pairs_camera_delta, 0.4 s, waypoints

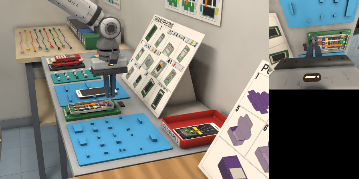R -82 13 1135, 0 93 36, -95 12 -29, 7. Base. Camera 492, 0 -93 -37

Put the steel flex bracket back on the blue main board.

position x=-40 y=+16 z=+8 rotation rx=+0.4 ry=+0.1 rz=+0.0 grip=-3 | base forward=+1 left=+0 turn_left=+0.0
